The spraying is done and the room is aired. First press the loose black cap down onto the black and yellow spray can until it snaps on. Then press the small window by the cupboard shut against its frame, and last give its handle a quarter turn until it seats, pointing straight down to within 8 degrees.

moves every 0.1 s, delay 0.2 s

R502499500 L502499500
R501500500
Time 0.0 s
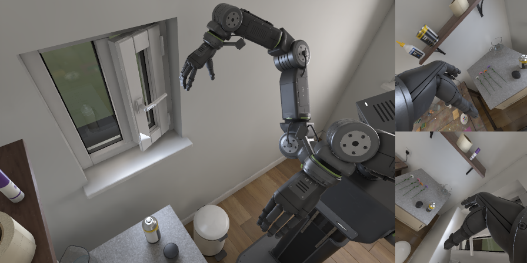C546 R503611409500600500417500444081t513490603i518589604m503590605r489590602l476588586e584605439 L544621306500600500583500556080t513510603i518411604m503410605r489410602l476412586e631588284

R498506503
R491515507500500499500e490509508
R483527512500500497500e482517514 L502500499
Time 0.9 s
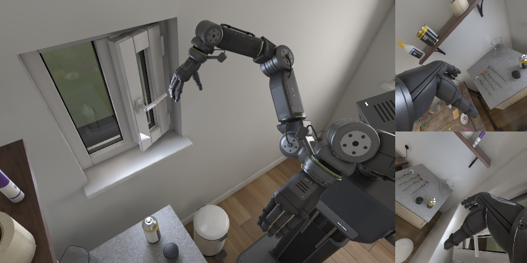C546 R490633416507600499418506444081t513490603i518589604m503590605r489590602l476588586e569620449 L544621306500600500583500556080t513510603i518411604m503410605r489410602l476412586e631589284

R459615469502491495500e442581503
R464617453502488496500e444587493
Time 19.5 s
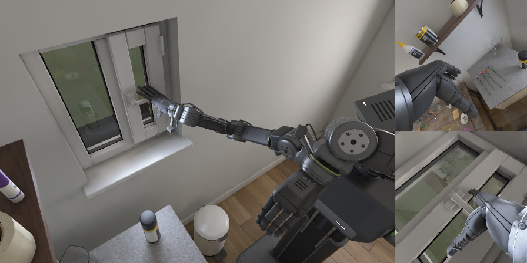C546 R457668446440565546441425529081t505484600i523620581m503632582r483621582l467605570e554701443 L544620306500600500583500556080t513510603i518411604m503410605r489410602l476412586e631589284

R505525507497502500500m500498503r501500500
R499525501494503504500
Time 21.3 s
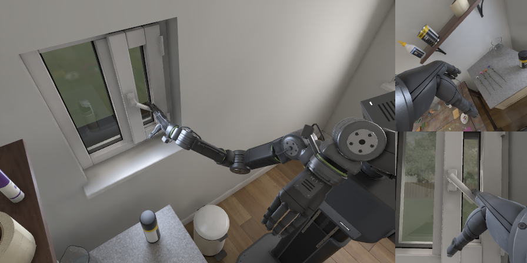C546 R446686436411542518490444582081t505484600i519622579m503629586r484624579l468604570e549723409 L546620306499600500583500556080t513510603i518411604m503410605r489410602l476412586e630588284

R470507477477497514500i504492509m500497503r502499501
R470504476477496514500i506492508m501499500r501501499l505494506
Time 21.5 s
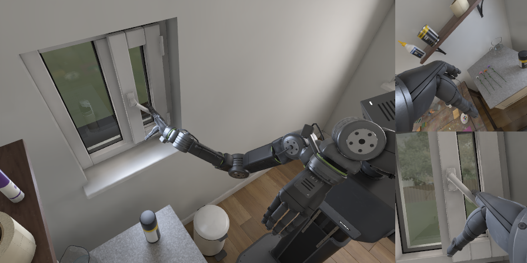C546 R444686434408537515494451587081t505484600i519621580m502627588r485623581l468604571e547723404 L546620306499600500583500556080t513510603i518411604m503410605r489410602l476412586e630589284

R469502476477496515500i507494507m502500499r500499500l504494507e484492473
R469499475478495515500i506492509m502501500r499498502l503494507e484490475
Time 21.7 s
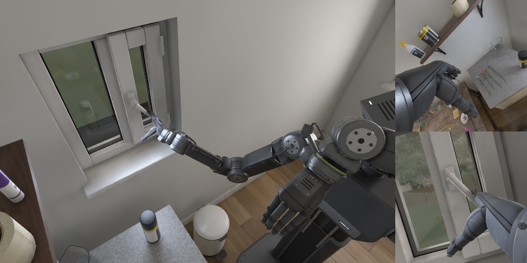C546 R441685432405531511498460592081t505484600i522622579m503628587r486624579l468604570e545722398 L546620307500600500583500556080t513510603i518411604m503410605r489410602l476412586e630589284

R470497475479494515500i505492509m502500501r497496504l502494507
R471495475481493513500i503491510m500497504r496492509l502493508
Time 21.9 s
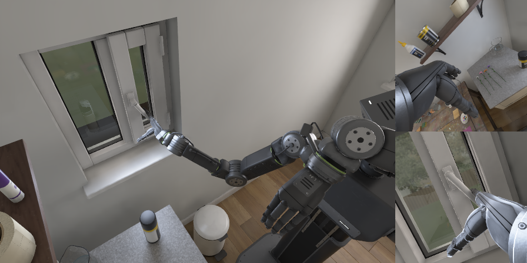C546 R439685430403523507501471596081t505484600i524623578m504628585r487625577l468606568e543721394 L546620307500600500583500556080t513510603i518411604m503410605r489410602l476412586e630589284

R471494476483493512500i501492510m499494508r496493508l502493508
R473494478486493510500i500492510m498492509r496495506l504493508
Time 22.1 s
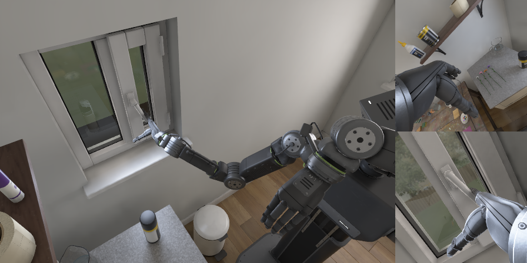C546 R435683428401512504502484599081t505484600i525624576m505631582r485624578l466605569e541720390 L546620307500600500583500556080t513510603i518411604m503410605r489410602l476412586e630589284

R475494479488493509500i498492510m497491510l506494507
R478496481492494506500i498492510l508494506
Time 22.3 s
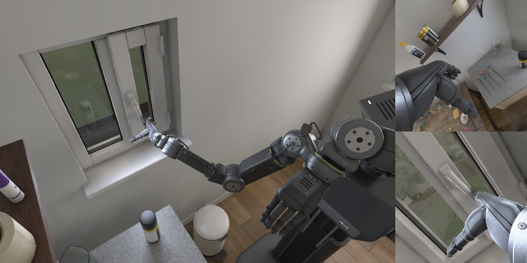C546 R433682426400507502502491600081t505484600i524625576m504632582r484623580l465604571e539718387 L545620307500600500583500556080t513510603i518411604m503410605r489410602l476412586e630589284

R482497484495494503500i498492510m498490510r500497505l510495506
Ri498492510m499490510r502497505
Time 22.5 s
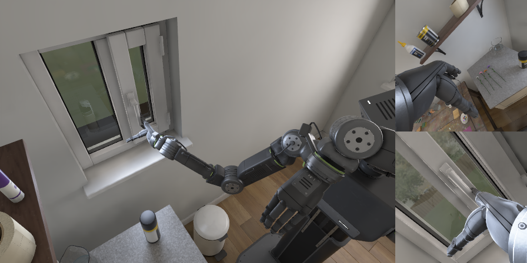C546 R432680425400501502502498600081t505484600i523625576m503630584r483624579l465603571e538717385 L545620307500600500583500556080t513510603i518411604m503410605r489410602l476412586e630589284

Ri498492510m500490510r504496506l510495506
R482501483i498492510m501492508r505492510l510495506
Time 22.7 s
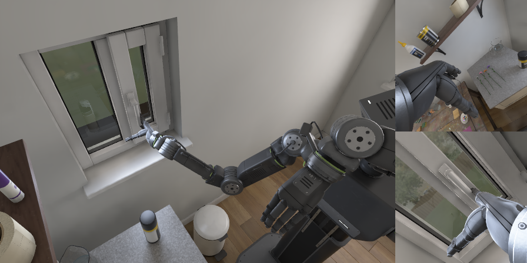C546 R432680425400500502502500600081t505484600i523624577m503629585r483626576l465604570e537717384 L546620308500600500583501556080t513510603i518411604m503410605r489410602l476412586e630589284

Ri498492510m501494507r505492510l510496505
Ri498492510m501496505r504492510
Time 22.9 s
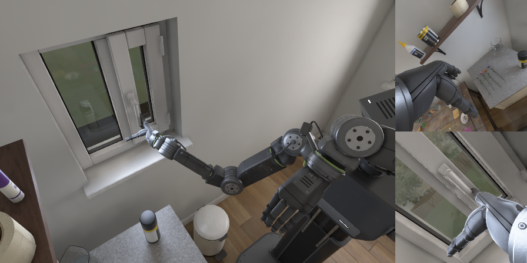C546 R432680425400501502502500600081t505484600i523625576m503629585r485627576l465604570e537717384 L546620307500600500583500556080t513510603i518411604m503410605r489410602l476412586e630589284

R484500484m500496505r503491510
R492500488i497492510m498496505r501491510l509496505
R503500493i496492510m497496505r500491510
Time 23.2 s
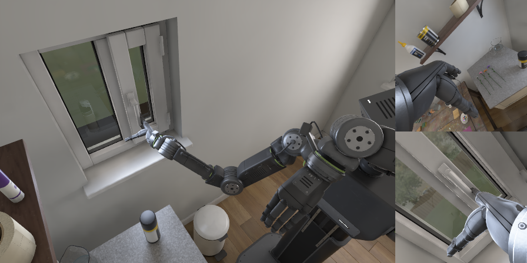C546 R432680425400500502502500600081t505484600i524625575m505631583r486626577l466605570e537717384 L546620307500600500583500556080t513510603i518411604m503410605r489410602l476412586e630589284

R516500499i495492510m496496505r499491509e518516519
R529500499501496500500i494492510m495495506r497493508l508496504e524521518
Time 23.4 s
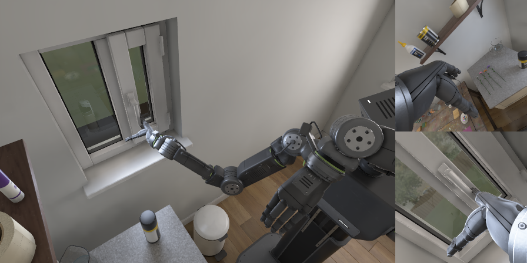C546 R432680425400500501501500600081t505484600i524624576m505631583r486624579l467605570e538718384 L545620307500600500583500556080t513510603i518411604m503410605r489410602l476412586e630589284

R539499489502497499500i494491509m495495506r496495506l507498502e528522508
R546497478503499498500i498495505m499499502r496496504l502499501e530522496
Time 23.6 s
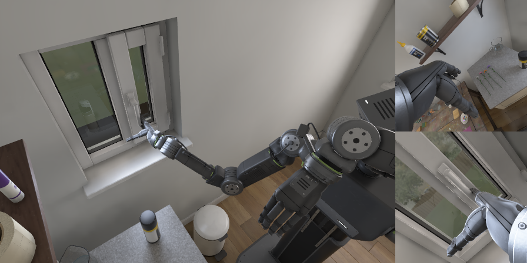C546 R435681424400501498498500600081t505484600i520620582m502628587r486619584l471603573e542721387 L543621306500600500583500556080t513510603i518411604m503410605r489410602l476412586e631588284

R548497471504500497500i503502498m503502498r498500500l496501498e531520496
R547498468504501497500i505505495m504504495r501504496l494502498e531519506
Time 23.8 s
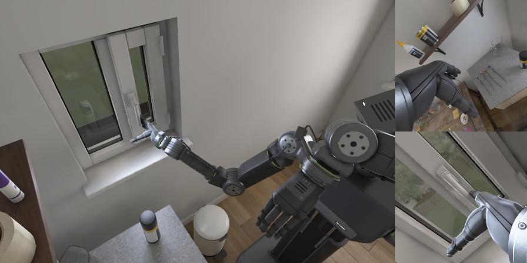C546 R441681421400502497497498600081t505484600i518615587m499626590r483617587l474602574e546725387 L543621305500600500583499556080t513510603i518411604m503410605r489410602l476412586e631588284

R541500469503501497500r502505495e527515513
R533501471503500497500i502503496m501504495r503504496e522512509
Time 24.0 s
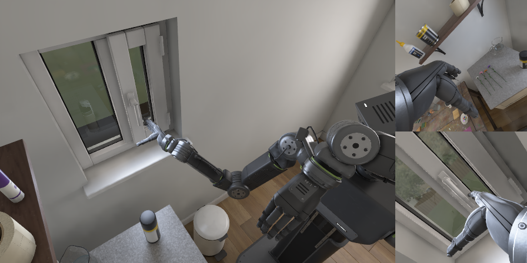C546 R449680416400504498498496600081t505484600i521619583m502627589r482618586l471602572e552728387 L544620306500600500583500556080t513510603i518411604m503410605r489410602l476412586e631588284

R522500478l499500500e514507503
R512499486m500504495
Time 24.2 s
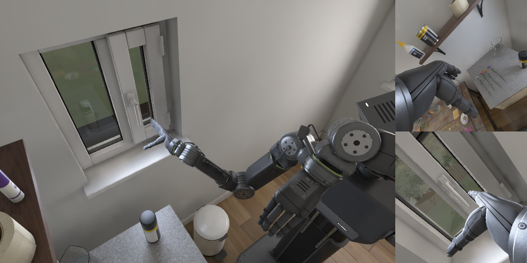C546 R455681412400506499498494600081t505484600i522619584m503627588r484621583l468604571e556730389 L544620306500600500583500556080t513510603i518411604m503410605r489410602l476412586e631588285

R506499492i500503496
R503499496
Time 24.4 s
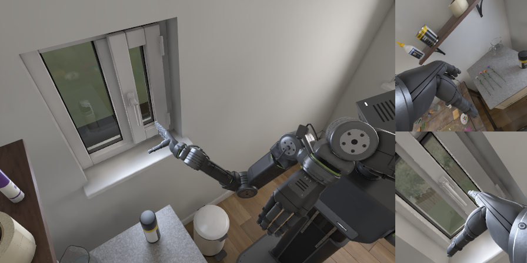C546 R457681409400507498498493600081t505484600i523621582m503629585r485622582l468604572e557731389 L543621306500600500583500556080t513510603i518411604m503410605r489410602l476412586e631588284

hold
hold
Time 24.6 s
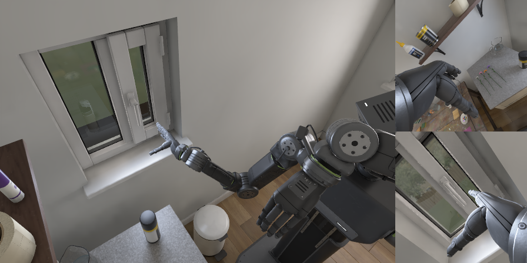C546 R457681408400507498498493600081t505484600i522621581m503631584r485622582l468604572e558731389 L544621306500600500583500556080t513510603i518411604m503410605r489410602l476412586e631588284

hold
hold
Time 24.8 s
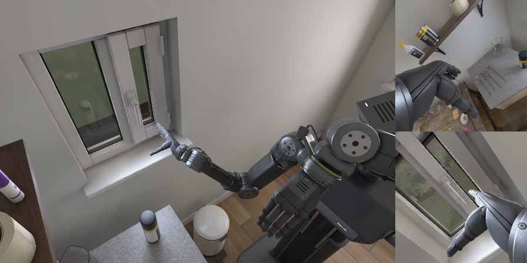C546 R457681408400507498497493600081t505484600i522622580m503631584r485622582l468604572e558731389 L544620306500600500583500556080t513510603i518411604m503410605r489410602l476412586e631588284

hold
hold
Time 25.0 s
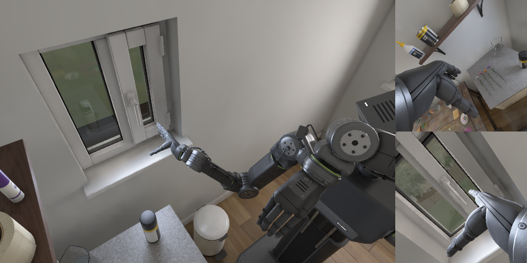C546 R457681408400507498497493600081t505484600i522622580m503631584r485622582l468604572e558731389 L544620306500600500583500556080t513510603i518411604m503410605r489410602l476412586e631588284

hold
hold
